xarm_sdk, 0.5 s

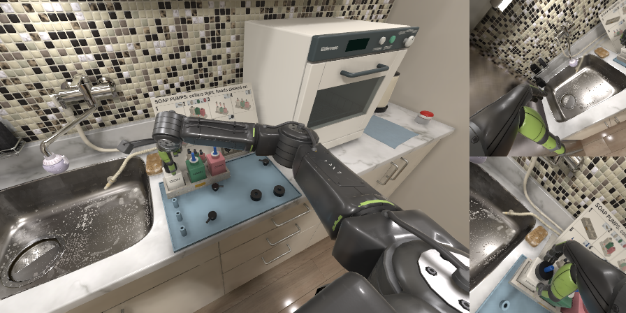R 590 -60 975, -1 -1 -100, 100 3 -1, 47, tips 15 16 124, 24 78 125, 6 78 125, -10 40 59, -22 41 54. L 363 421 1269, 0 0 -100, -100 0 0, 96, tips 15 12 123, 21 -106 124, 4 -106 125, -13 -107 122, -28 -104 102. Base. Head -28 41. Camera 97 -38 1405, 66 -36 -66, -47 -88 0
right.set_servo_cartesian([590.2, -60.1, 974.9, -179.2, 0.3, 91.6])
right.set_gripper_position(418)
right.move_thumb(15.3, 16.0, 124.2)
right.move_index(24.0, 77.8, 125.3)
right.move_middle(6.1, 78.5, 125.2)
right.move_ring(-9.7, 40.0, 59.4)
right.move_little(-22.2, 41.0, 53.6)
left.set_servo_cartesian([363.2, 421.2, 1268.7, 179.9, -0.1, -90.0])
left.set_gripper_position(850)
left.move_thumb(15.0, 12.0, 123.1)
left.move_index(21.1, -105.6, 124.2)
left.move_middle(4.0, -106.2, 125.3)
left.move_ring(-12.6, -106.9, 121.5)
left.move_little(-28.1, -104.4, 102.2)
base.move(0.0, 0.0, 0.0)
head.move(-28.0, 41.1)

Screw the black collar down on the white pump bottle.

right.set_servo_cartesian([590.3, -60.8, 977.6, -179.7, -0.3, 144.2])
right.set_gripper_position(404)
right.move_thumb(15.3, 16.2, 124.2)
right.move_index(23.7, 76.8, 125.3)
right.move_middle(6.0, 77.4, 125.2)
right.move_ring(-9.8, 40.0, 64.5)
right.move_little(-21.9, 40.1, 57.9)
left.set_servo_cartesian([363.4, 422.1, 1268.3, 179.9, -0.1, -90.0])
base.move(0.1, 0.1, 0.0)
